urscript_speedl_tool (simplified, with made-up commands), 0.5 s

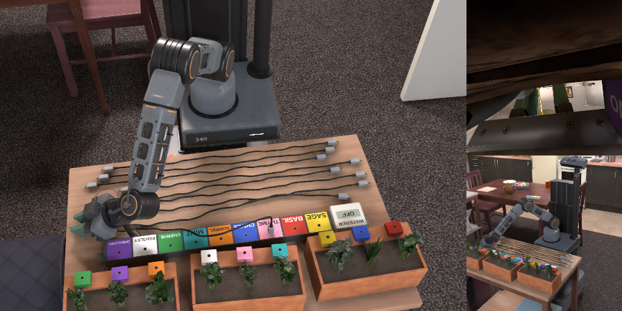R -370 1104 643, -84 54 3, -4 0 -100, 24. Base. Camera 1886, 0 79 61, 100 0 0

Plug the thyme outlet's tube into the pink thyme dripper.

speedl(in_tool([0.001, 0.000, 0.000, 0.00, 0.00, 0.00]), a=5)
rq_move(254)
set_base([0.000, 0.000, 0.000])
